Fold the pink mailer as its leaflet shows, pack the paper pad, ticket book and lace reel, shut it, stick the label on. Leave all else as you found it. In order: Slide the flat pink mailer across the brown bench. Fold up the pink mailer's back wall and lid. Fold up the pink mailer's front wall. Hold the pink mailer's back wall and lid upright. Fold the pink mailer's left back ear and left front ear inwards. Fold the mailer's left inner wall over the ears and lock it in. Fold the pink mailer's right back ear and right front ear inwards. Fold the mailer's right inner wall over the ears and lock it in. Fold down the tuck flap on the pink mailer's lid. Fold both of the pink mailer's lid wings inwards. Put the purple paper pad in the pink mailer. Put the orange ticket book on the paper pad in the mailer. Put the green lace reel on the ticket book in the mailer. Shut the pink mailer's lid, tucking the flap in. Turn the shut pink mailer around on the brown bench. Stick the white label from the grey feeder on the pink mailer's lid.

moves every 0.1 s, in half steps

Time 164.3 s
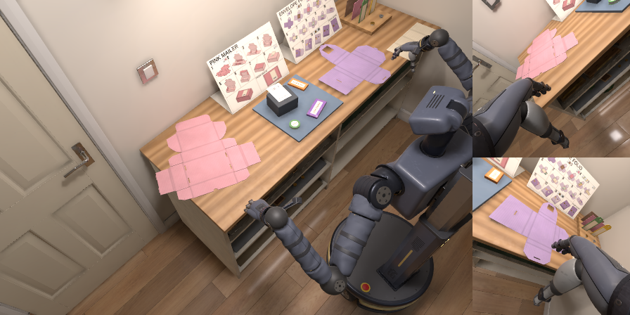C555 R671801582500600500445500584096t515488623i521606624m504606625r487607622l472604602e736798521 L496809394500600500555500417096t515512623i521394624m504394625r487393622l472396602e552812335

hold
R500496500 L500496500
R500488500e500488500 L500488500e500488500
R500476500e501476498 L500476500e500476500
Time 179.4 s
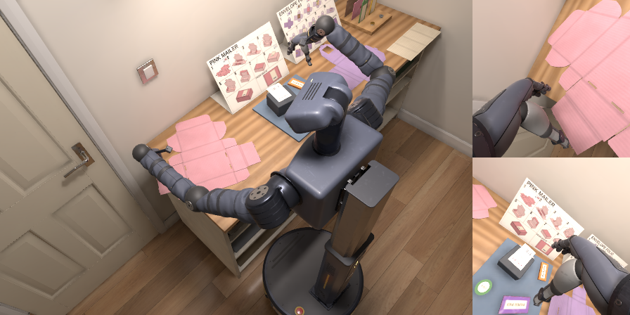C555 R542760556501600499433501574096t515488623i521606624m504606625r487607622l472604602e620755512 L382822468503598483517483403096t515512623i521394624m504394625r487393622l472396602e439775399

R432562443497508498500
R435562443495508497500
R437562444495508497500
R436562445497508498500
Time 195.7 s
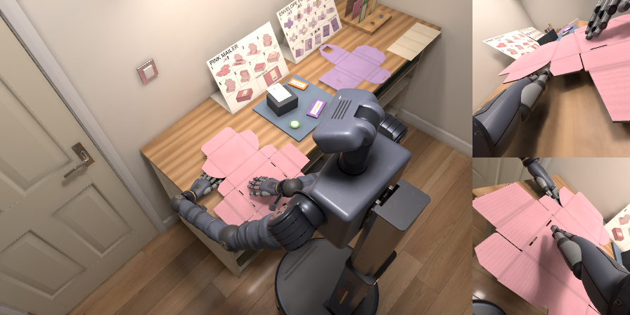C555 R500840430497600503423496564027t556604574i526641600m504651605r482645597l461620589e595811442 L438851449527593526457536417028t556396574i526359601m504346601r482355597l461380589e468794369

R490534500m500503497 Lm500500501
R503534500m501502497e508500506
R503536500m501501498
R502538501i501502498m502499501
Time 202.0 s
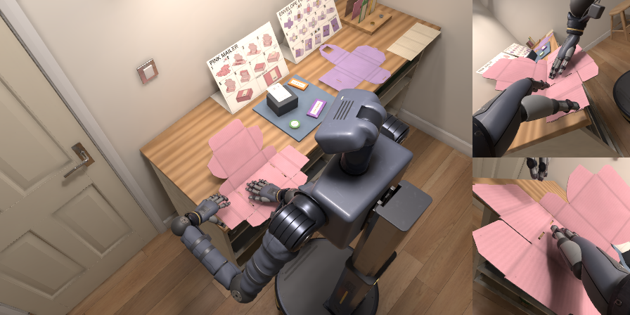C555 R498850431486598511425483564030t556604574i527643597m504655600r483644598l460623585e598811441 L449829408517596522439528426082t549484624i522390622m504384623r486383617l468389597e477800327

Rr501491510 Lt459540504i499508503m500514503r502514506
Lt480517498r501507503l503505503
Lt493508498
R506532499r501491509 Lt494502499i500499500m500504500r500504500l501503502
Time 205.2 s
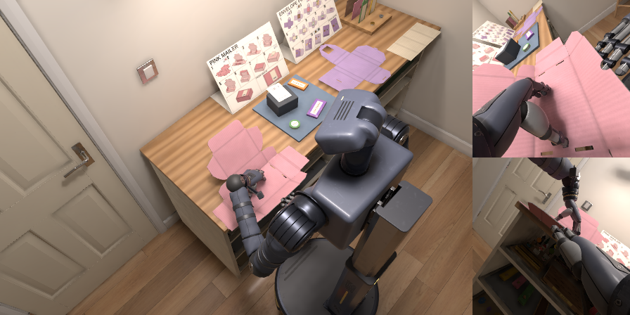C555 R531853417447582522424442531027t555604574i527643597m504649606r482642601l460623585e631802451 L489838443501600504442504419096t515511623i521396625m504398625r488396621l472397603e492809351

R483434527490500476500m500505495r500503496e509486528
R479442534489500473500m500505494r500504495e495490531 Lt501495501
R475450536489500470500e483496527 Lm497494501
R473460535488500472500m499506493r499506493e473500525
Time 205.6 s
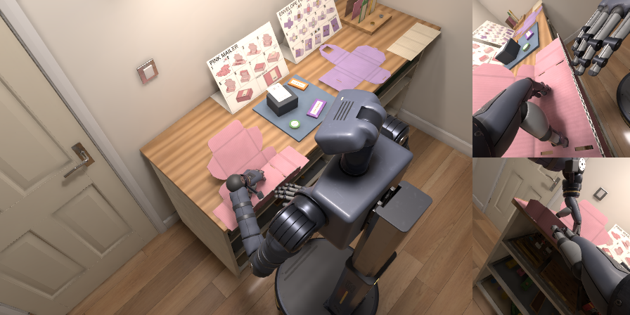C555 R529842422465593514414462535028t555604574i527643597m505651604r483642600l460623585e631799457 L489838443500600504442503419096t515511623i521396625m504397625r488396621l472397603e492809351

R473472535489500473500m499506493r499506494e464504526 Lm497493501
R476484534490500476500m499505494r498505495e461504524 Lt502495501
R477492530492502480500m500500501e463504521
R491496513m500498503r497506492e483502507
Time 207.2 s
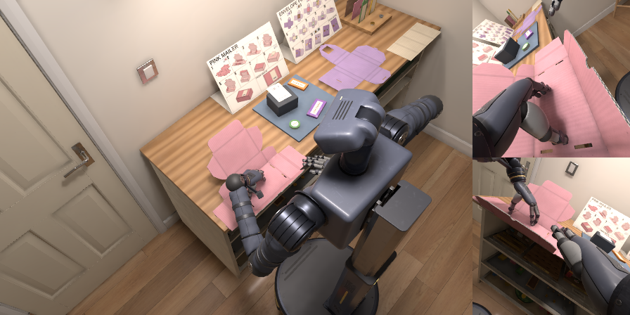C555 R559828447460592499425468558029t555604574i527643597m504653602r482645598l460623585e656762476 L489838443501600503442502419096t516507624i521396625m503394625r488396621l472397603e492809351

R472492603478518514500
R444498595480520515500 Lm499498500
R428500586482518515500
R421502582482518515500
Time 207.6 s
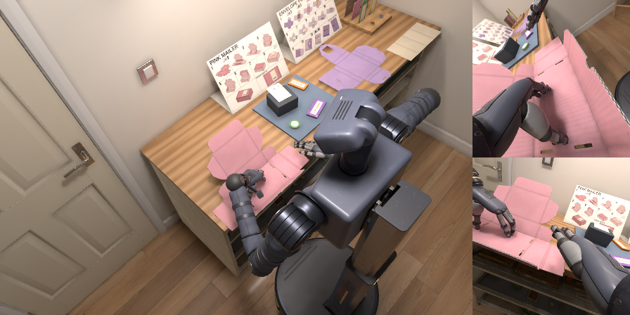C555 R546827466450586491437470571029t555604574i527643597m504653602r482645598l460623585e653757481 L489838443500600502442502419096t516507624i521396625m503394625r488396621l472397603e492809351

R419502580482520515500e464540514 Lm499499501
R421502579482520515500e458542515
R421502579484518513500e455544512 Lm499500501
R421502579484518513500e452546510 Lt500498500
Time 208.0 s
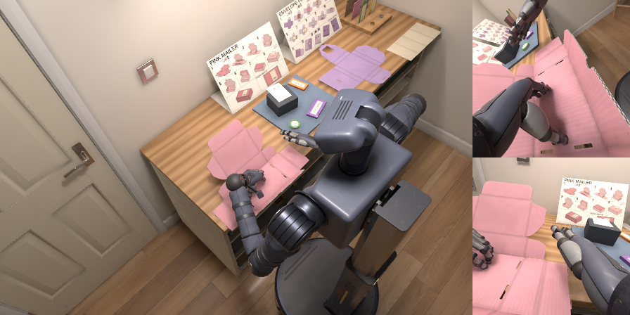C555 R529827483440579488450475583029t555604574i527643597m504653602r482645598l460623585e645766484 L489838443500600502442502419096t516507624i521396625m503394625r488396621l472397603e492809351

R419502580485520514500e446544511 Lm500501501
R438502561488516511500
R469500530
R494502508499502502500 Lm499502501
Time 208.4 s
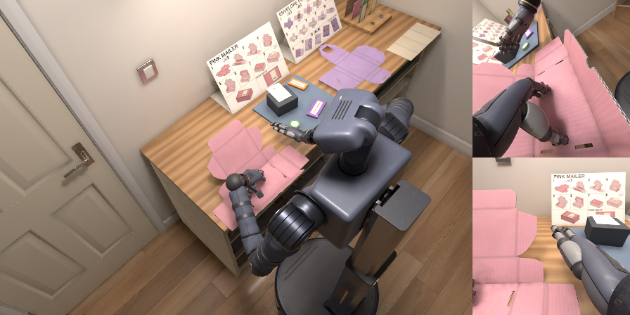C555 R518827493434574487459479589029t555604574i527643597m504653602r482645598l460623585e636773486 L489838443500600502442502418096t516508623i521396625m504394625r488396621l472397603e492809351

hold
R500502500 Lm499503501
Lm500503501
Lm500504501
R499504502
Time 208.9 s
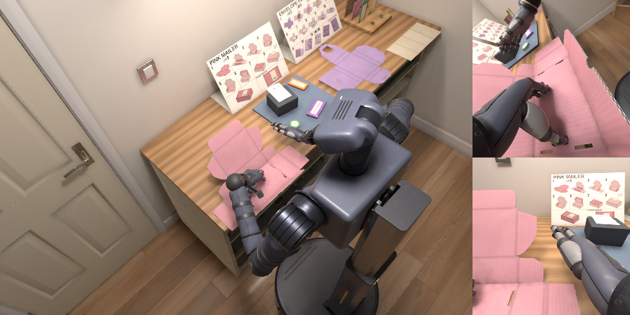C555 R518827493434574488460478589029t555604574i527643597m504653602r482645598l460623585e636773486 L489838443500600502442502418096t516508623i521396625m504394625r488396621l472397603e492809351

hold
Lm500504502
Lm500505502
Lt499498501
Lm500505502
Lm500505502
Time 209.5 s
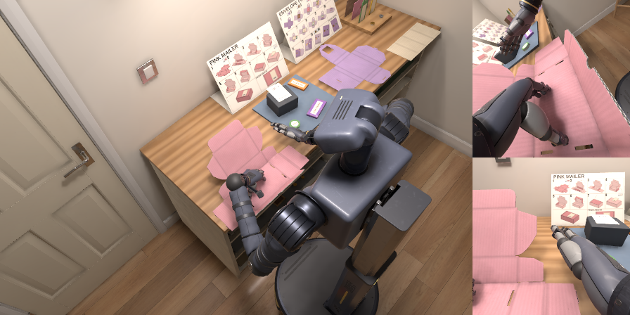C555 R518827493434574488460478589029t555604574i527643597m504653602r482645598l460623585e636773486 L489838443501600502442502418096t516508624i521396625m504395625r488396621l472397603e492809351

Lt499497500
Rt510493504i499496506m500498502
Rt523469520i497489513m500490510r501495505l501499501 Lm500505501
Rt514439538i495474522m500477517r503482515l504494507
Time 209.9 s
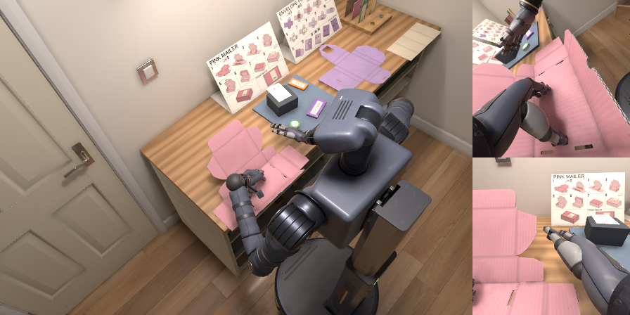C555 R518827493434574488460478589040t573586586i525635606m504646609r483641603l461622586e636773486 L489838443501600503442502418096t515508623i521396625m504395625r488396621l472397603e492809351

Rt481416545i496473519m500463519r504475518l508488512
Rt441416530m500472511r504471515l509486513 Lm500506502
Rt446443511i499490505m500482505r502483508l507491508
Rt471473499i499492503m500490501r501489504l503496503
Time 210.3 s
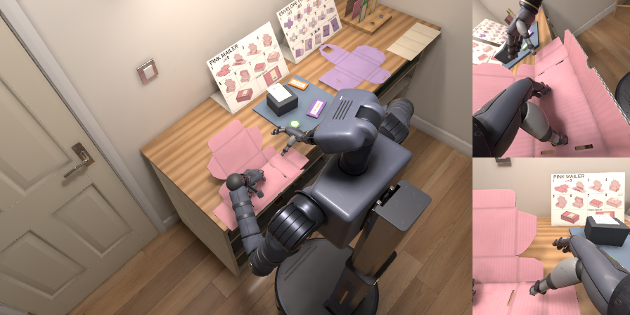C555 R518827493434574488460478589096t522494625i522611622m504612625r487611621l471608600e636773486 L489838443501600503442502418096t515507623i521396625m504395625r488396621l472397603e492809351

Rt494489497l502496503 Lm500507502
Rt495496498
Rt495498499i500499501 Lt500497501
Ri500499501
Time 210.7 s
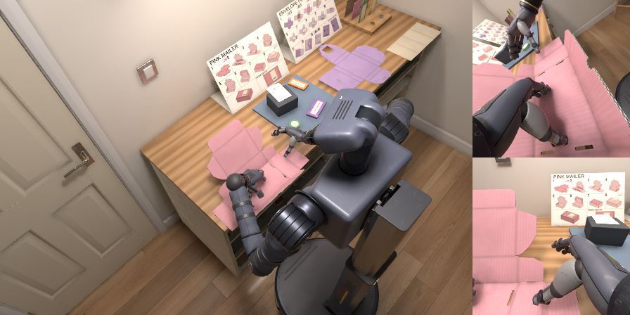C555 R518827493434574488460478589096t516488623i521606624m505607625r487607622l472605602e636773486 L489838444501600503442503418096t515508623i521396625m504396625r488396621l472397603e492809351

Ri500500501
Lm500507501
hold
Lt500498500
Lm501507501
hold
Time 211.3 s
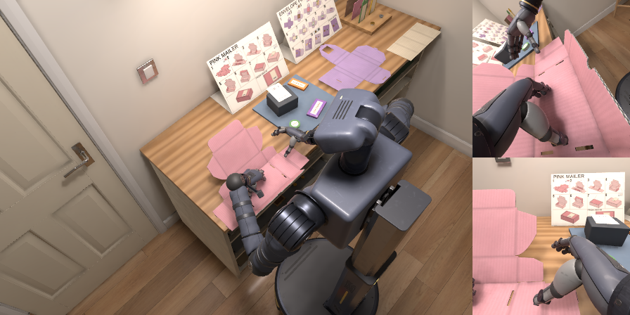C555 R518827493434574488460478589096t516488623i521606624m505607625r487607622l472605602e636773486 L489838444500600502442502418096t515508623i521396625m504396625r488396621l472397603e492809351

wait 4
Lm500508502
Lt499497501
Lt499498500
hold
Lt499497501
hold
hold
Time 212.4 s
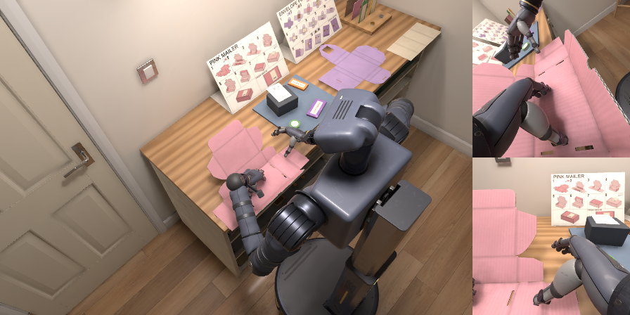C555 R518827493434574488460478589096t516488623i521606624m505607625r487607622l472605602e636773486 L490838444501600502442502418096t515508624i521396625m504396625r488396621l472397603e492809351

Lt500497501
Lt500498500
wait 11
Lm500508502
hold
hold
R478524487t499509502i500491502m499494501r500495500l500496502
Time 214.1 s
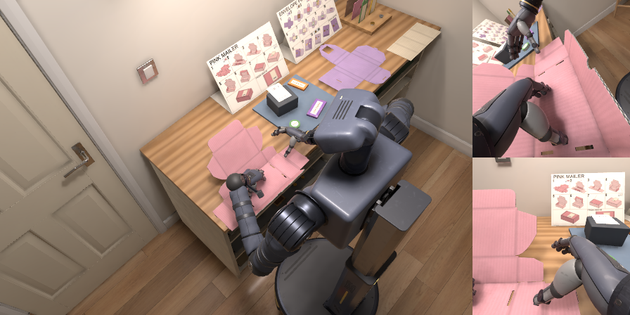C555 R518827493434574488460478589096t516488623i521606624m505607625r487607622l472605602e636773486 L489838444501600503442503418096t515507623i521396625m504396625r488396621l472397603e492809351

R457544470500498500500
R443536456i500493501m500494500r500495500 Lm501508502
R441516449t500503500m500496500r500495500e446546487
R440506443m500496500r500495500e443542487
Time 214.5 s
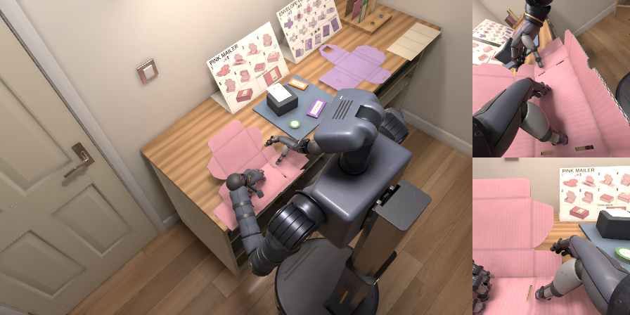C555 R508834484434574487459478588086t515497625i521596626m504599625r487600622l472601604e626784482 L489838444501600503442503418096t515507623i521396625m504396626r488396621l472397603e492809351

R446504445t500504500i500498500m500499500l500497502e448540483
R475504456t500499500i500500499m500498500l500502499e475526483
R505502462t500499500i501500500l502496502e502512487 Lm500507501
R521504463i501499501 Lt500499500m500504501
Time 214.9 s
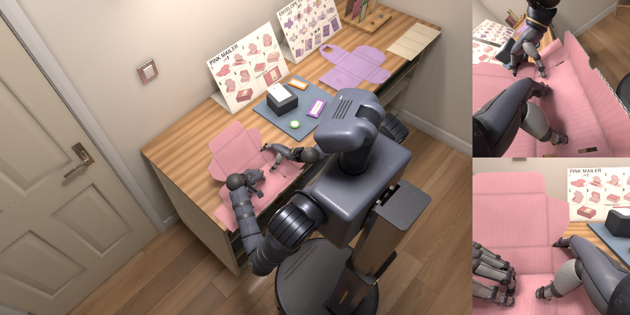C555 R502834475433574488460478589086t515497625i521600624m504597625r487597622l471600604e621789479 L489838444501600503442503418093t515507624i521396625m504400626r488396621l472397603e492809351

R522508464i500496502l501495502 Lm500503501
R513516478i499493502 Lm500502501
R504522491i499493501 Lm500502501
R500528497l500501500 Lm500501501
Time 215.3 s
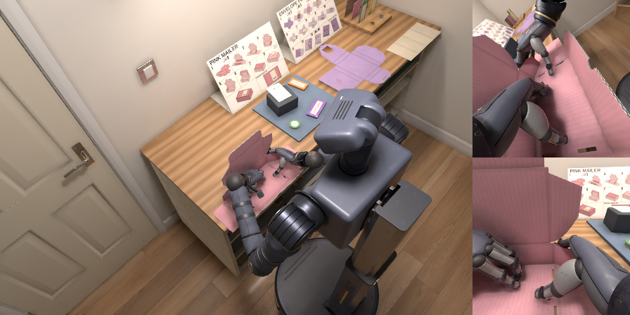C555 R506835471433573487459478589084t517498625i521597626m504597625r487597622l473592608e623790477 L489838444500600503442502418093t515506623i521396625m504399625r488396621l472397603e492809351

R500534497
R500530497t493499500l499505498 Lm500500501
Rt489498500
Rt487497499 Lm501499501
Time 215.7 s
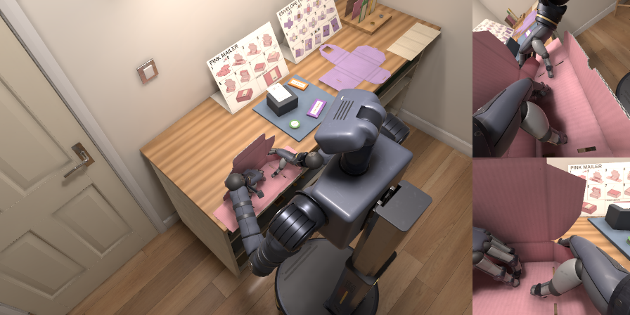C555 R505837470433573486459479589082t526499625i521595625m504597625r487597622l472597606e623791476 L489838443500600503442502418093t515506623i521396625m504399625r488396621l472397603e492809351

R500522500t486497499 Lt502499500m501499501
Rt484497499i500499501 Lm501498501
Rt483497499 Lt502500500
Rt481497498i500499500 Lm501497501
Rt479497498
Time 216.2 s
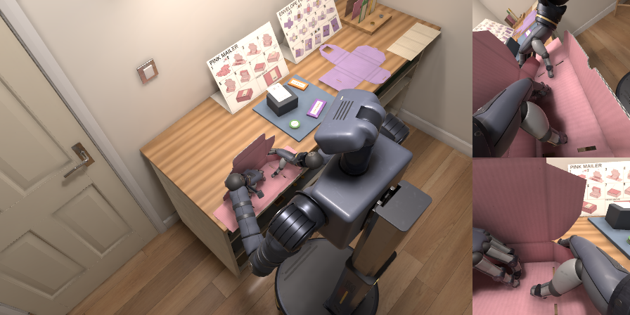C555 R505837471433573486459480589083t526498624i521596626m504597625r487597622l472597606e623791476 L489838443500600503442502418093t515506623i521396625m504398625r488396621l472397603e492809351

Rt478497498i500499500
Rt476497498 Lm501496501
Rt474497497 Lt502500500
Rt473497497i500499500 L500516497
Rt471497496 Lm500495500
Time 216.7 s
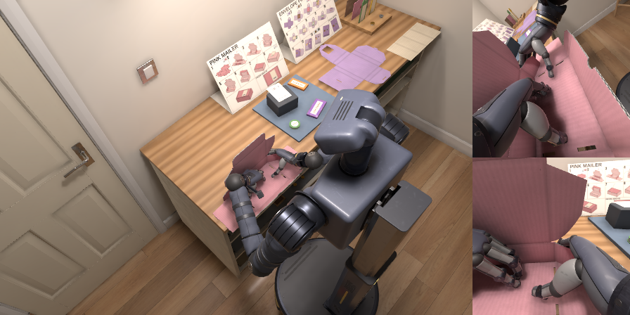C555 R505837470433572485459480589083t523498624i521596625m504597625r487597622l472597606e623791476 L489838443500600503443502418093t515505623i521396625m504398626r488396621l472397603e492809351

Rt471497496
Rt471497496 Lt502501500
Rt471497495 Lm500495500
Rt471496495
Rt470496495 Lm500494500
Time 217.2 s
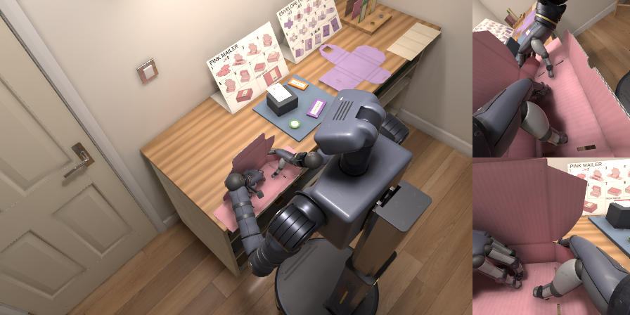C555 R505836470433572485459481589083t521498624i521596625m504597625r487597622l472597606e623791476 L489838443500600503442502418093t515505623i521396625m504397625r488396621l472397603e492809351

Rt470496495
Rt469496494i500500501
Rt470496494 Lt502500500
Ri500499500
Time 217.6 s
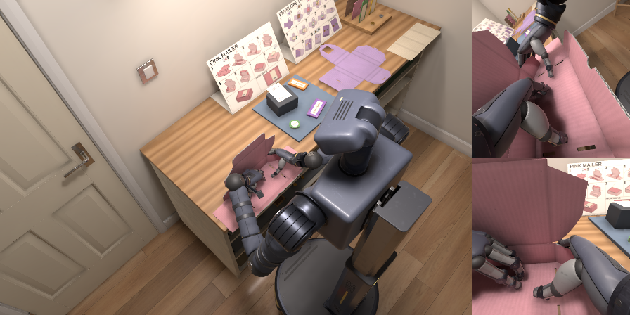C555 R504836470433572485459481589084t520498624i521598626m504597625r487597622l472597606e623791476 L489838443500600502442502418095t516506623i521396625m504395625r488396621l472397603e492809351

Rt470496494
Rt470496494
Ri501499500
Rt470495493
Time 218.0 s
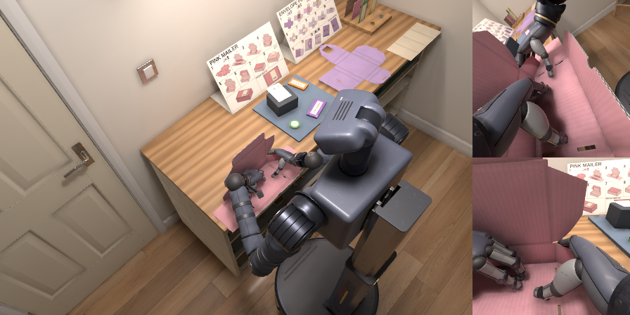C555 R504836470433572485459481589083t519498624i521596625m504597625r487597622l472597606e623791476 L489838443500600502442502418096t516506623i521396625m504393625r488396621l472397603e492809351

Lm500499501
Lm500500501
Rt470495494
Rt472495494 Lm500501501
Lm500502501
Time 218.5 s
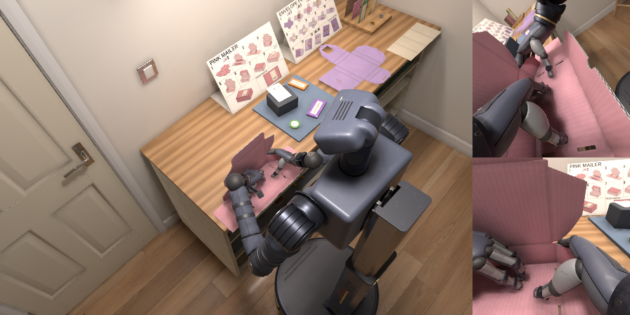C555 R504836470433572485460481589084t519497624i522596625m504597625r487597622l472597606e623791476 L489838443500600502442502418096t516506623i521396625m504393625r488396621l472397603e492809351

Rt473495494
Lm500503501
Rt474495495i499500501
Rt475495495l501500500 Lm500504501
Rt476495495i499499500
Rt476495495 Lm500504501
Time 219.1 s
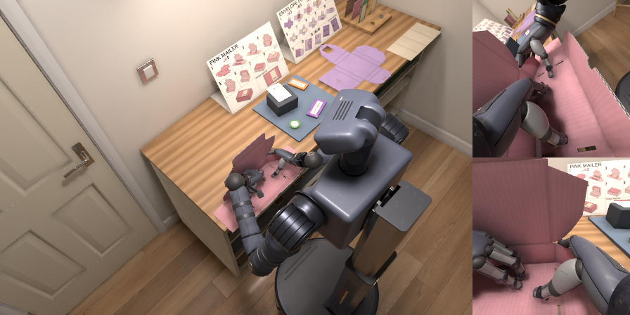C555 R504836470433572485459481589085t520497624i521597626m504597625r487597622l473598606e623791476 L489838443500600502442502418096t516507623i521396625m504394625r488396621l472397603e492809351

R508528503506500495500t477495496l499500500 L498504496m500505501
R507528505503498492500t474496495 L496492495t501495503i500503501r500503500
R507528505501498491500t474496495 L486476475497512500500t499484502i500511500m501512500r500512500l500506503
R507528505501500488500t475496495 L472464446497526500500t498486500i500511500m500511499r500513500l500507504
